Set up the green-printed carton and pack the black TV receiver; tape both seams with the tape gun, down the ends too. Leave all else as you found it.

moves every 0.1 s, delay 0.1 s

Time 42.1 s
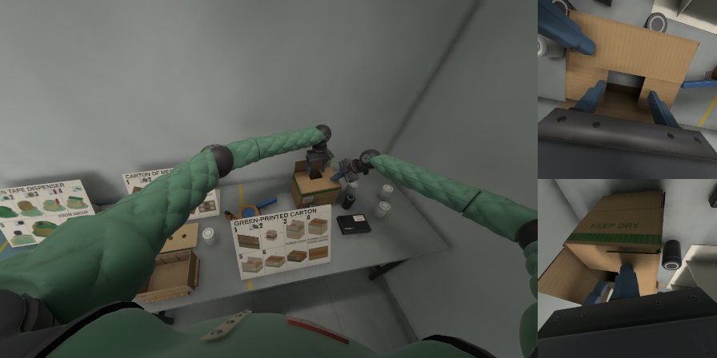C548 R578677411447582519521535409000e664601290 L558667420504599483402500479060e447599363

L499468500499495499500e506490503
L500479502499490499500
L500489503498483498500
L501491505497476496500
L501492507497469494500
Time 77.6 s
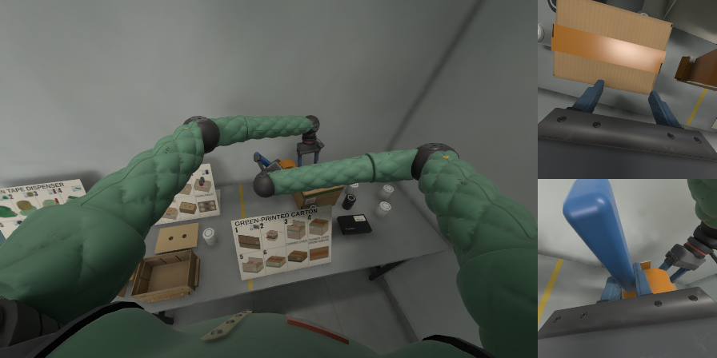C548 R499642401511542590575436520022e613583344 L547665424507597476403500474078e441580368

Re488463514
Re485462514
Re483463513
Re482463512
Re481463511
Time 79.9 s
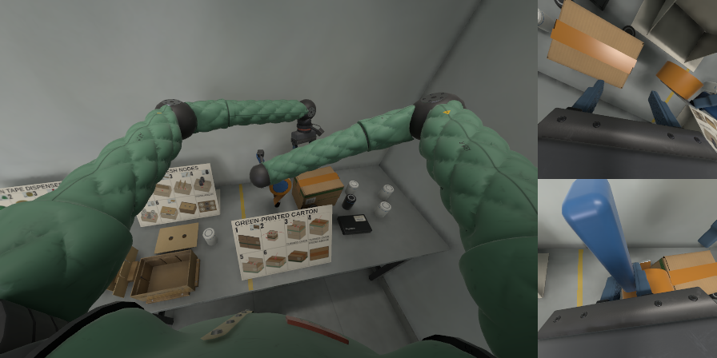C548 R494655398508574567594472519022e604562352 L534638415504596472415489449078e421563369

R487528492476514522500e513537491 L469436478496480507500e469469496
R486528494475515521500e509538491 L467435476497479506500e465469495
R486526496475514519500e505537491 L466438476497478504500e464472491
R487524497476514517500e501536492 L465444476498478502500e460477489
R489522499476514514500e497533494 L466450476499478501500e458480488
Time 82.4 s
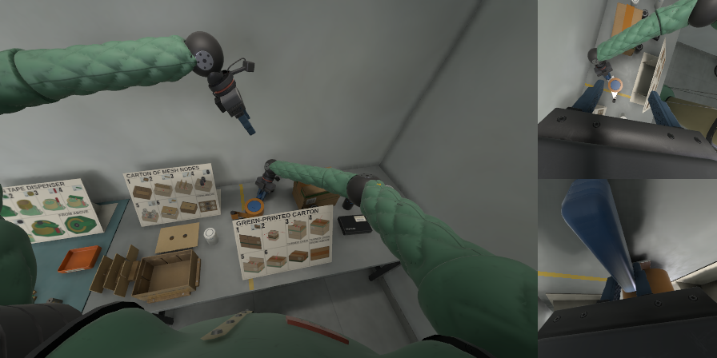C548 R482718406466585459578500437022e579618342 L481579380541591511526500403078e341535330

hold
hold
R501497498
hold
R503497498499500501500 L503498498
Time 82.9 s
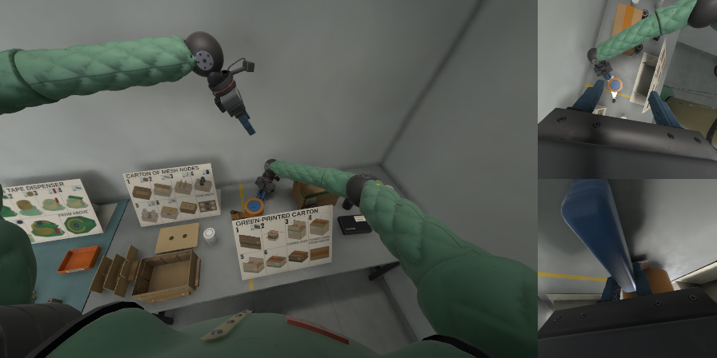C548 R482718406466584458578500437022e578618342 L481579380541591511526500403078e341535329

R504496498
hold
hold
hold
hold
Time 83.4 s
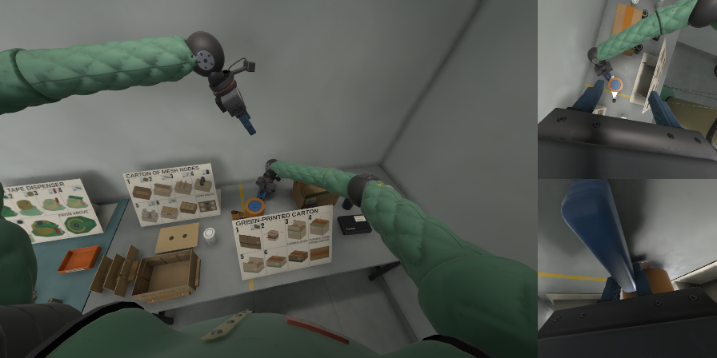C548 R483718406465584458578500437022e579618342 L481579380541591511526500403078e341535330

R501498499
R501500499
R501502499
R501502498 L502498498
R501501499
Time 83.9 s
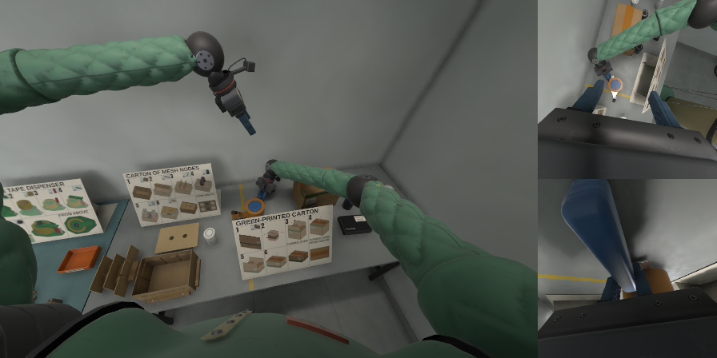C548 R483719406465584458578500437022e578619342 L481579380541591511526500403078e341535330

R501501499
R501501499
R502502498
R502502499
R501497498
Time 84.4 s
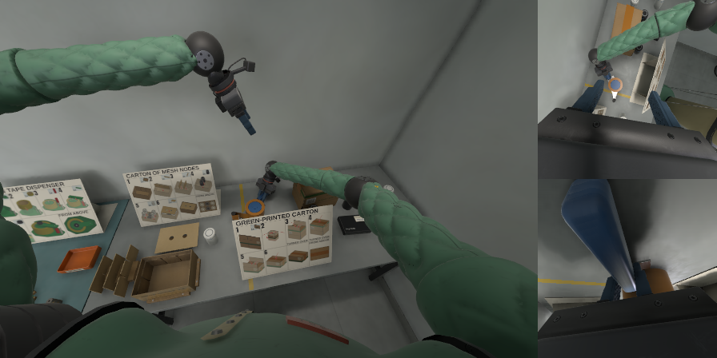C548 R483721406466584458578500437022e577620341 L481579380541591511526500403078e341535330

hold
hold
hold
hold
hold
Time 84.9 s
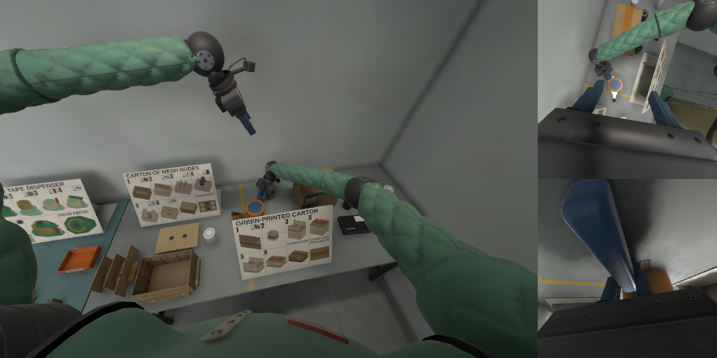C548 R483721406466584458578500437022e577620341 L481579380541591511526500403078e341535330

R501497499499500501533
R501498499500500500500
hold
hold
hold
hold
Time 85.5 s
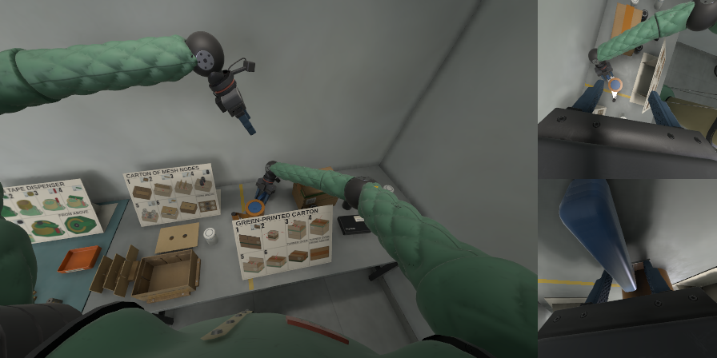C548 R483721406466584458578500437055e577620341 L481579380541591511526500403078e341535330

R501471499500500500511 L501499498500500500488
R501444499e516476510
R507429501500502499500e524468512
R513435501498505497500e522471509
R528446504496513494500e526474506
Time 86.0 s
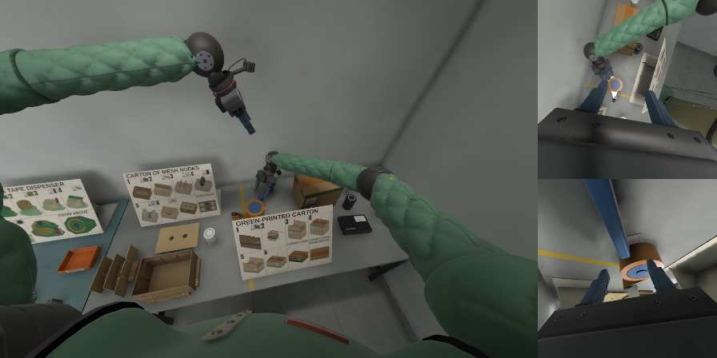C548 R485698407466584458576498434066e590609345 L481579380541590511526500403066e341536330

R542456508493519490500e528475503 L503502500501502500500
R556462512491524487500e532475500 L510521507502510499500
R560465513491526486500e531475499 L519543514504520498500
R561468513491527485500e529477497 L524556518505525498500
R560469512491527485500e526476497 L524556518505526498500
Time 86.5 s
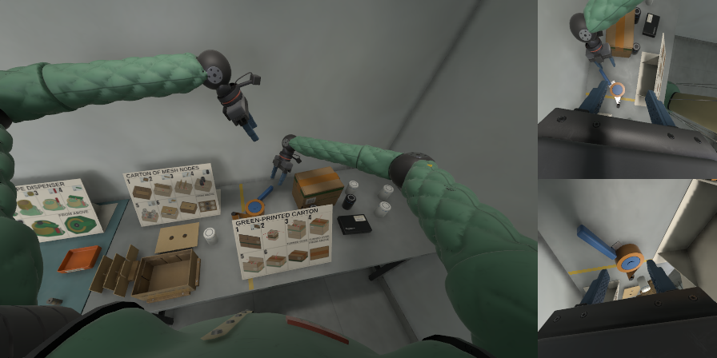C548 R511679413468586461540475412066e610594344 L487593385545589505503504400066e345544336

R562471511490528485500e524476497 L523558517505526498500
R561474510491527485500 L523555515506525497500
R561477511491527485500 L523556515506525497500
R561482511491527485500e512486497 L522555516506526497500e534538523
R562487512490527485500e508487499 L523557517505526497500e539537522
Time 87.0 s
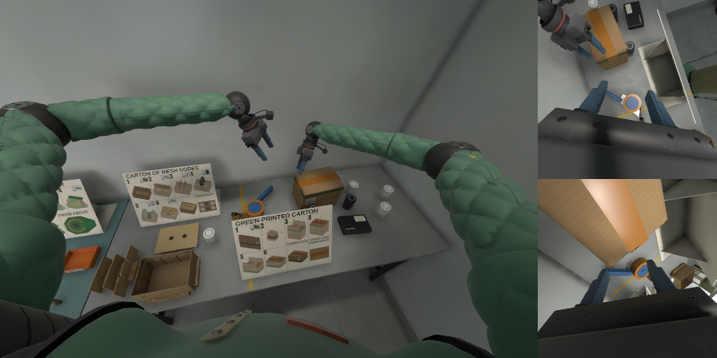C548 R542667419472588461485456411066e626581339 L498623394548587491458513410066e357562345

R561491511490527485500e504490500 L523556517506526498500e541537522
R560496512491527485500e501494501 L522556517506525498500e543539520
R561500511491526485500e498497502 L521555517506525497500e545539518
R561502511491527484500e494500504 L521556516505526497500e548539517
R560505511491527484500e490503506 L521555516505525498500e552537515
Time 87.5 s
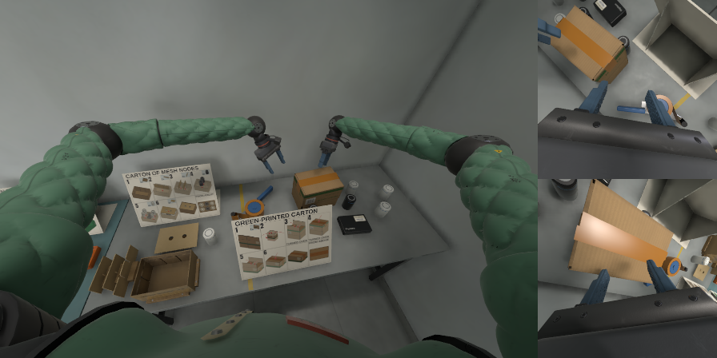C548 R573666426476588459435454439066e632575335 L509653403545586477424523440066e376579354

R560507511491527484500e485507508 L518553513505522498500e550536512
R560508511491527485500e480510511 L516551509505517498500e544534508
R551511507492523486500e476514512 L512548503503511499500e536531503
R543516504494520488500e472518513 L510548498502506499500e532531502
R525526499496513492500 L508546494e528529499
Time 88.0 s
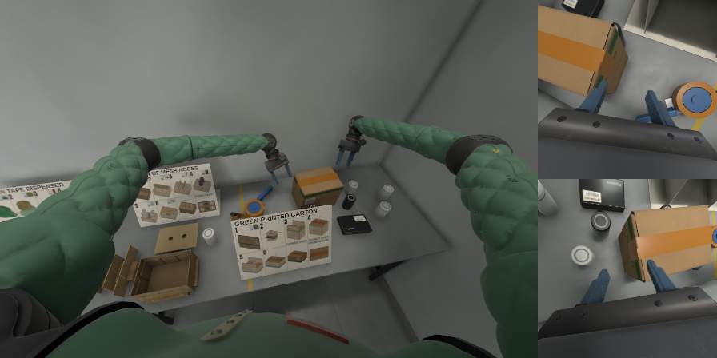C548 R600672431479587455407468481066e630577336 L516680407540587470411528464066e392594356

R512536494498508495500 L508546492501500500500
R501543490499503497500 L508544493
R497545488 L507540493
R494546488 L504525495
R494543489e463534509 L501508498
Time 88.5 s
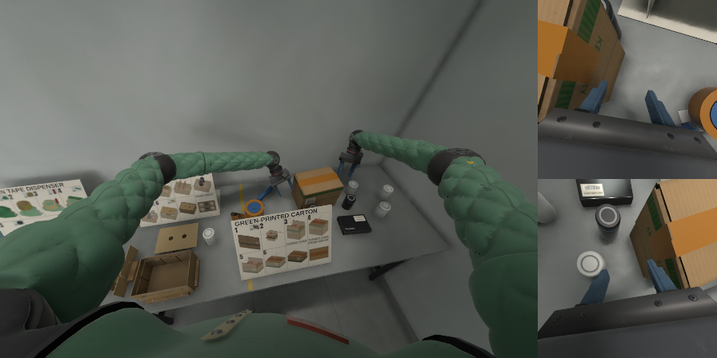C548 R603694427480587455405472488066e624590336 L521702404540587470411528464066e400607354

R496526491
R497508496
hold
hold
hold
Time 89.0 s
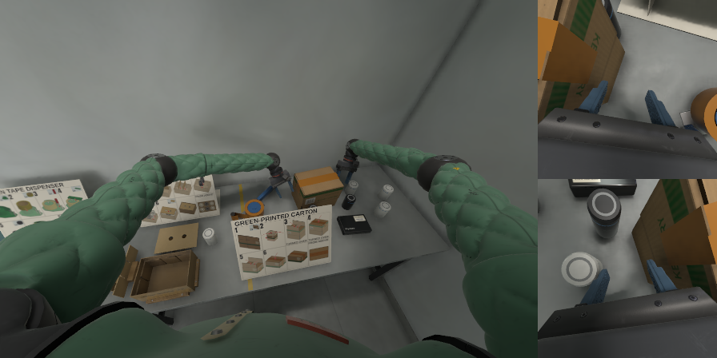C548 R602702426480587455405472488066e622593336 L521702405540587470411528464066e400607354

hold
L498499500
Le511502502
L498499500
hold
hold
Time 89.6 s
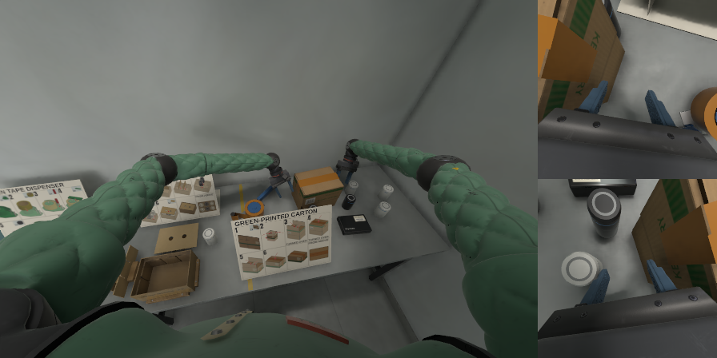C548 R602702426480587455405472488066e621594336 L521702405540587470411528464066e401606354

hold
R493497499500499500500 L504498499500499500500
R487497500500498500500 L509498499500498500500
R485498499 L510498500
R489498498 L508498501
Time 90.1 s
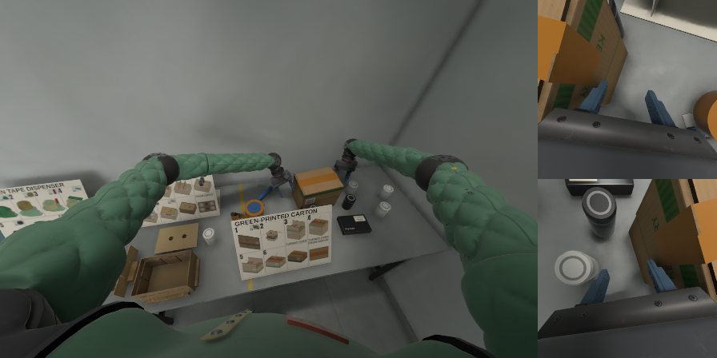C548 R599702426480587454405472486066e620594337 L523702405540587471412528462066e403607355

R493498497 L505498500
R495496498502500500500 L502497500502500500500
R494487502510500503500 L500487503510500502500
R493477506519500505500 L498477507519500505500e496474510
R492473508524501507500 L498472511524501506500e497466513
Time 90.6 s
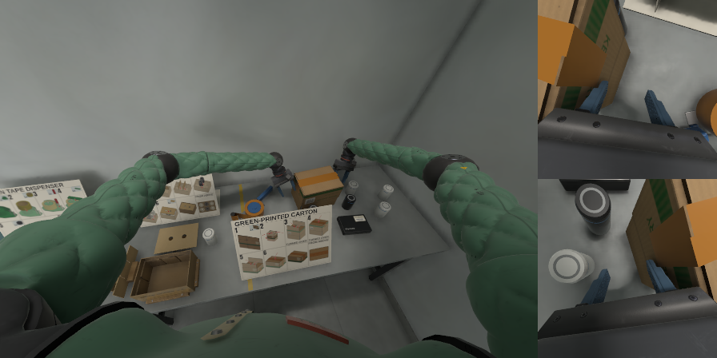C548 R598698427478591466406471483064e630589332 L524698406537591482411529466065e401601356

R491475508525501508500 L496474513525501506500
R490480510525501508500e526496480 L495479515525501506500
R488485512525501507500 L493484517525501506500
R488490513525502507500 L492489518525502506500
R488494512524502507500 L493493517525502505500
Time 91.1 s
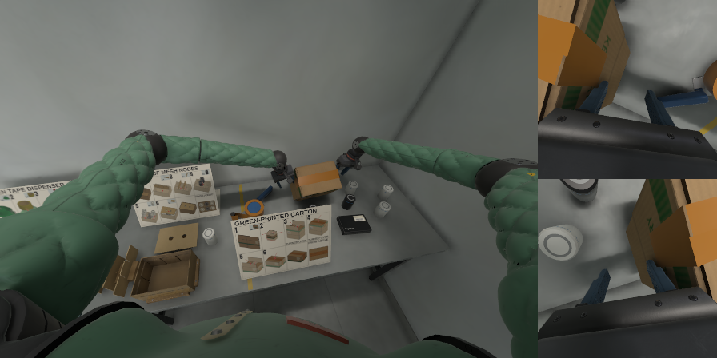C548 R594689434467594508409471472065e649584319 L519690415525594522406529481065e396587361

R489496510524501507500 L494496515525502505500
R490499508525501507500e509519483 L495499512525502505500
R491505506526500507500e506524483 L496504509526501505500
R492509503523500506500 L498509505524501505500
R496511490509500502500 L502511491509501501500
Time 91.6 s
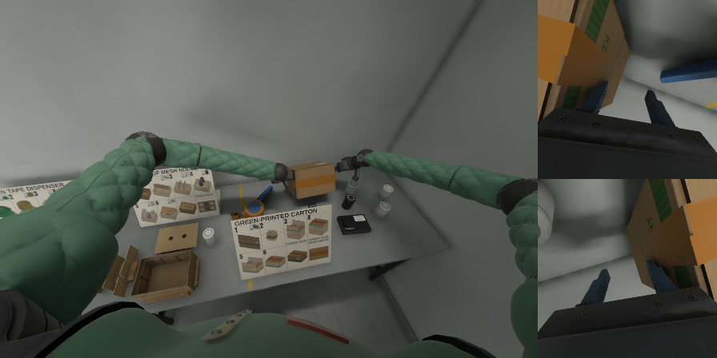C548 R591691438458579545411475462064e657590307 L516691422517579559403525495065e396591360

R500512478494500499500 L506511479494501498500
R500510475481500496500 L506510476481500495500
R499509479474500495500 L506510479474500494500
R497507483471499494500e470496537 L505507484471500492500
R498507484470499493500 L505506486470500492500
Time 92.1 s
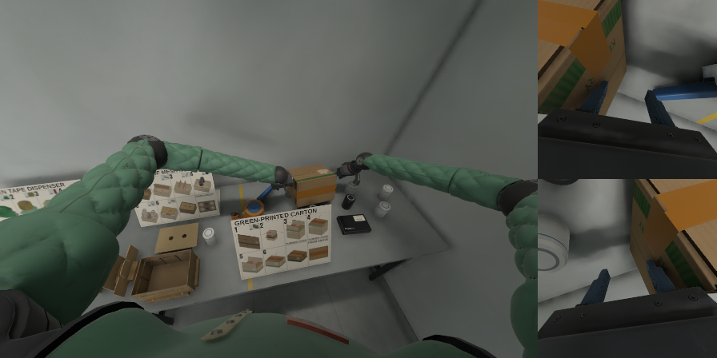C548 R593697429464591520409471470064e654588312 L518698412523592533405528487065e396591360

R498505486470500493500 L505505487471500492500
R498505486470500494500 L506504487471500492500
R498504486470500494500 L506504487470500492500
R498503487470500494500 L505502488471500492500
R497502489475500494500e441517539 L505502489475500493500
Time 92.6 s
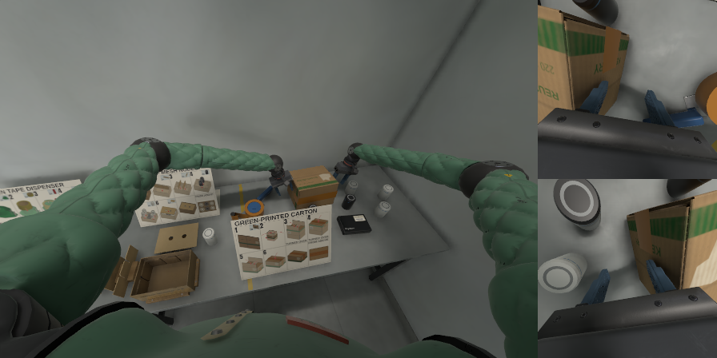C548 R595700423475593472406470486065e637589328 L520701406534593486409529471065e398597358

R496501491480500496500 L504501491481500494500
R496498494488500498500 L504499494489501496500
R495497495497500500500 L503497496497501499500
R495489498508500502500 L502489499508500502500
R495481501517500504500 L500480502518500504500e498477509
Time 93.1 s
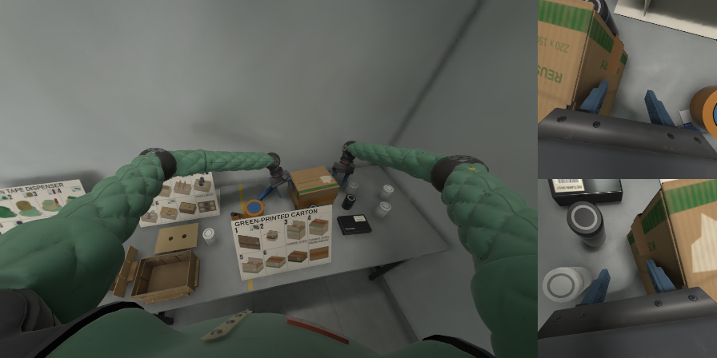C548 R595700420478589460405472490065e632589331 L520700403537589473410528468065e400600356

R494478503522501505500 L499477506523501504500e497471510
R492481504523501506500 L497480508524502505500e500473509
R490486506523501506500 L495485511524502505500e502479507
R490490508523501505500 L495489513523502504500e504484506
R490494509524502505500 L495494514523502504500
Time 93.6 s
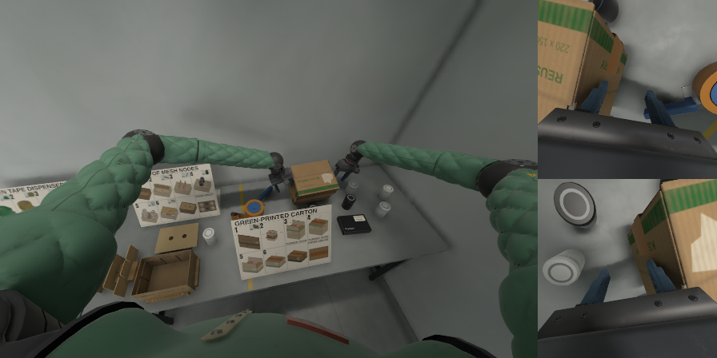C548 R592692425470595498407470479065e650583319 L517693409529595510406530482065e395585361

R490496509524502506500e513509484 L495497513524502504500
R490500507523501506500 L495500511524501504500
R491502507524501505500 L496502511524501503500
R491507506524501505500 L496507510524501503500
R492511503522500505500 L498511505522502503500
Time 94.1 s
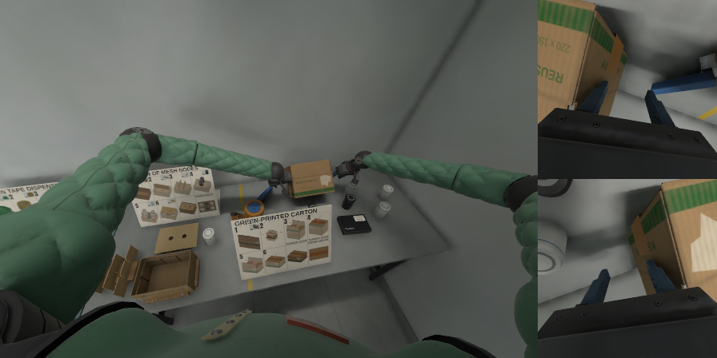C548 R590694429463585536409473470065e659586307 L514694416522585547404527496065e393588360

R495515490510500503500 L501515490510501501500
R499517476496500500500e497509500 L505518476495500499500
R499518471482500497500e490502512 L506522471482500497500
R499518474474500495500e481503523 L506521475474501496500
R498516478470500495500e473505531 L505517479470501495500
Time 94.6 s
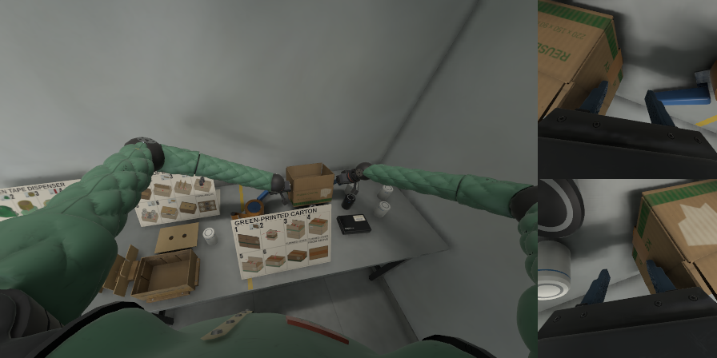C548 R591703421465590527408472473065e658588307 L515703407524590537404529493065e394592359

R498513481470500496500e469508533 L505513482470500494500
R497508486476500497500e471508528 L505508486477500495500
R496503490485500498500 L504503491486500497500
hold
L503500495497501499500
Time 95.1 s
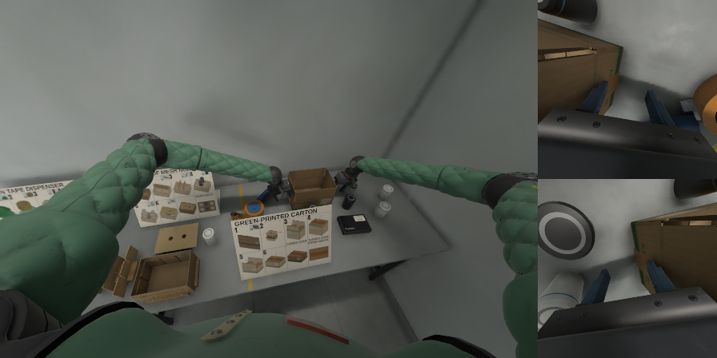C548 R592707414470595496406470484064e651588315 L517707401530595507406531483065e397590359

R496499497499499500500
hold
R496499499 L502500499500500500500
hold
hold
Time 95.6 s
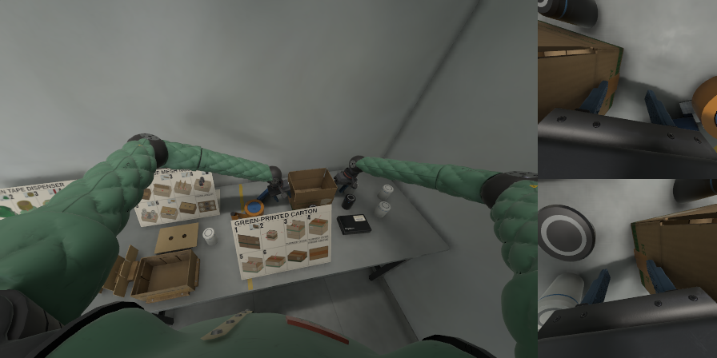C548 R592707414470595495406470483064e651589316 L517707401530595506406531483065e397591360

R507484501500500501540 L490486497
R517468502500501501540 L480470496
R518448498499505499540e514476492 L481450500499501500500
R509438489498510498539e517469491 L491439503497502499500
R506434480497518497500e522464484 L499433511494503498500
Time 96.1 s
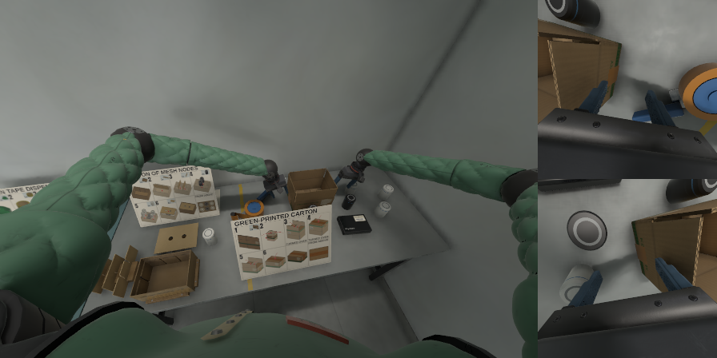C548 R598690413471596496405470490107e658578310 L511691401531595504406531484066e387581359

R508436473497526496500 L500433518492504497500
R509440468496531495500 L500435523490505496500e502483504
R508445467495532495500 L499441522490505496500e505487504
R508457467495532495500 L499462514
R508469468495532495500 L499485504498502499500
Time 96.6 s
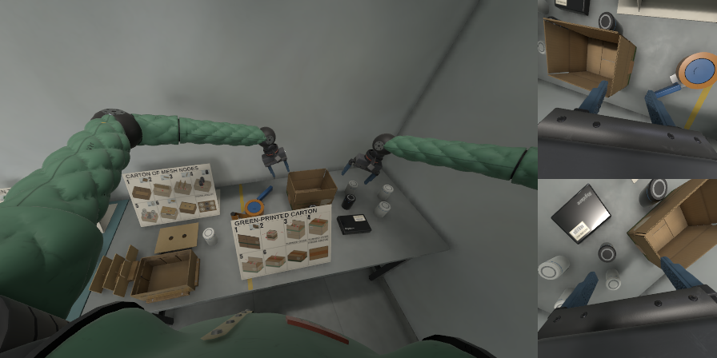C548 R602662399479598504411479540110e673561294 L511662411536593488407534486066e385570361

R509486467495532494500
R508500467495532494500e506496489
R509519466495532495500e504502492
R509532466496533495500
R509545466496532495500
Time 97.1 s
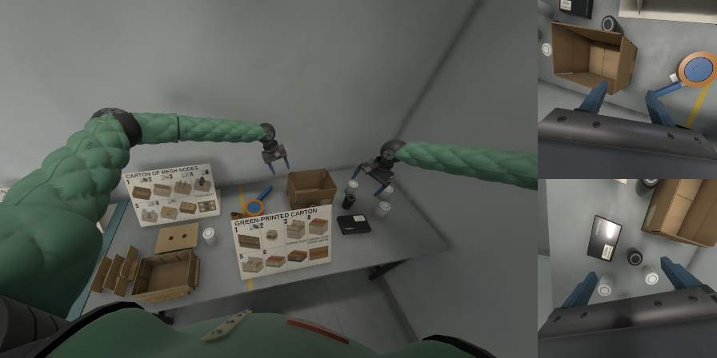C548 R607666382491599504446491584110e679559283 L511661411536593488407534487066e385570361

R508551466496531494500
R508553470496527495500e494519509
R506551475497523496500
R504550484498515497500
R501551490499508498500
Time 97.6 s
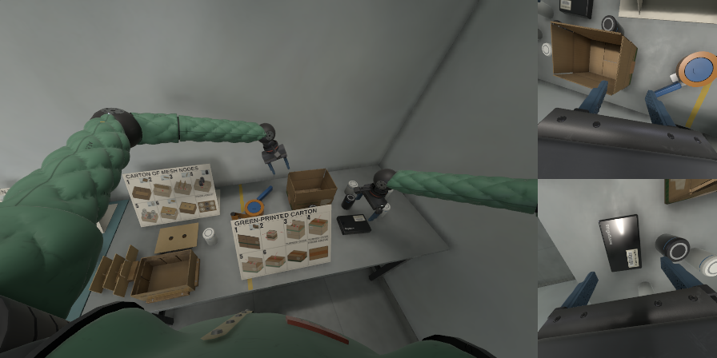C548 R611693369500600500487500599110e677569284 L511661411536593488407534487066e385570361

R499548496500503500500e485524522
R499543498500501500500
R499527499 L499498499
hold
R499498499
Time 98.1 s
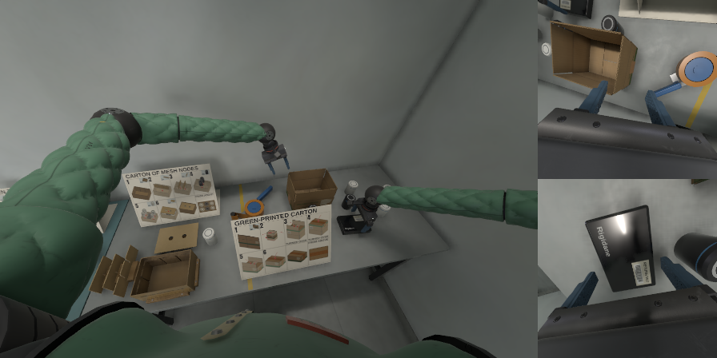C548 R612711368500600500490500599110e673577289 L511661411536593488407534487066e385570360

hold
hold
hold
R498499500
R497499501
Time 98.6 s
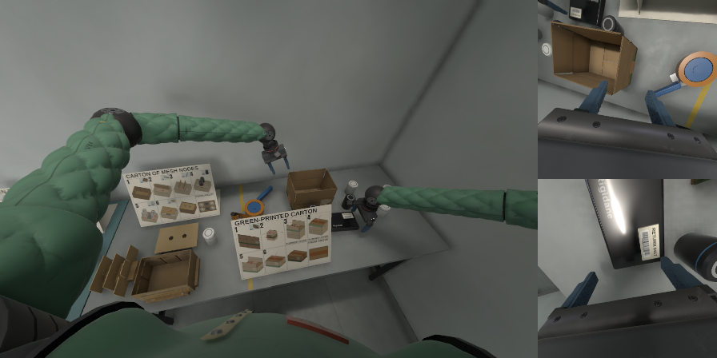C548 R611711368500600500490500599110e673577289 L511661412536593488407534487066e385570361

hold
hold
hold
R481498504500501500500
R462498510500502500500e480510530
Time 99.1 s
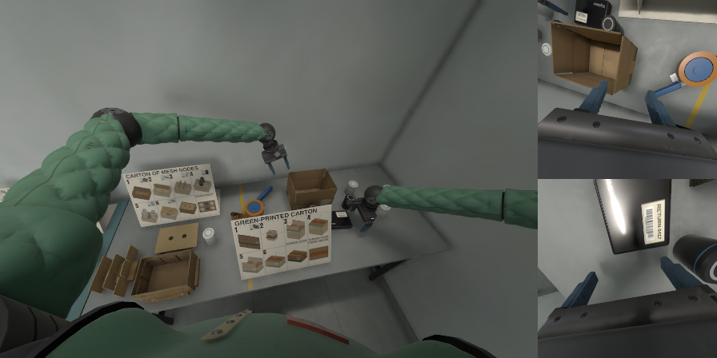C548 R609711369500600500490500600110e672577291 L511661411536593488407534487066e385570361

R451498514500503500500e475511537
R455498513e475510535
R470499508500502500500e482508524
Re491506511
R499498498
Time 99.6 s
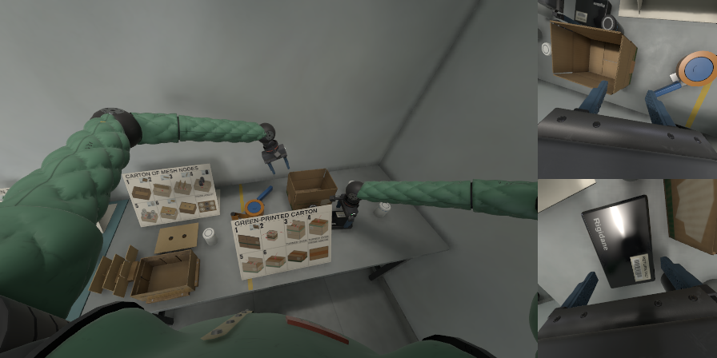C548 R592711374500600500494500600110e665580301 L512661411536593488407534486066e386570360

hold
hold
hold
R492499500
R487499500
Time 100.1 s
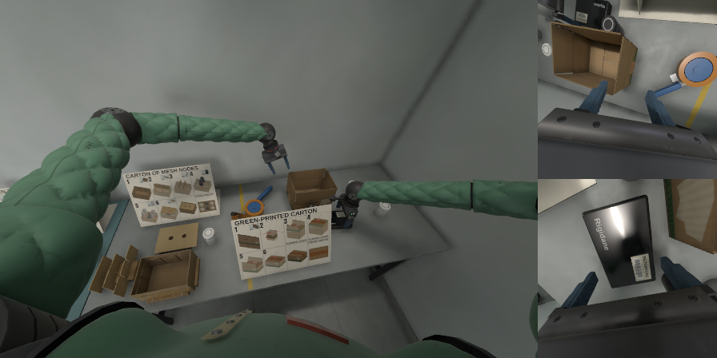C548 R591711374500600500494500600110e664580302 L511661411536593488407534487066e385570361

R489498499
hold
hold
hold
hold
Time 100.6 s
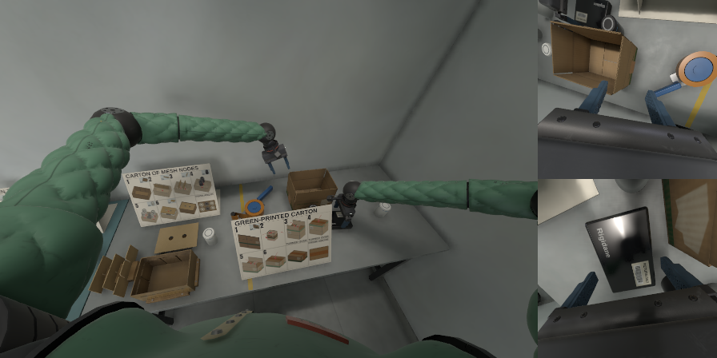C548 R589710374500600500494500600110e664581303 L512661411536593488407534487066e385570360

hold
R498509500
R498519499
R499525499
R499522499e487514511
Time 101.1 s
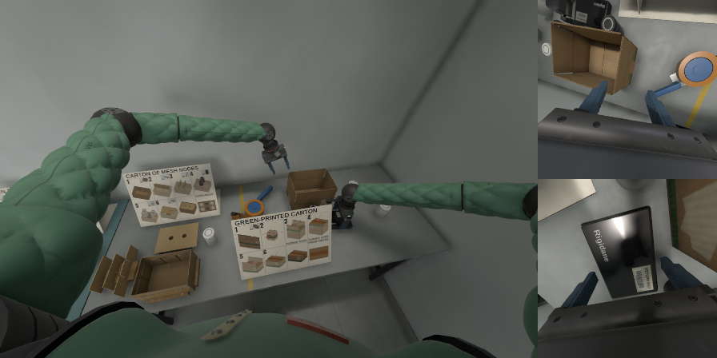C548 R589717374500600500494500600110e662585304 L512661411536593488407534487066e385570360

R499514499
hold
hold
hold
hold
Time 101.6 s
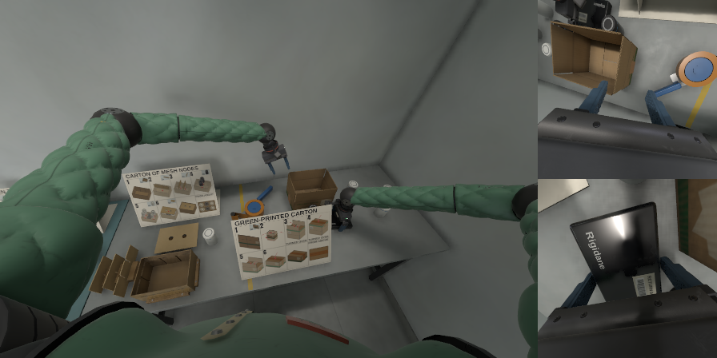C548 R589721374500600500494500600110e660586305 L512661411536593488407534487066e385570360

hold
R499498499500500500492
hold
hold
R499498499500500499492
hold
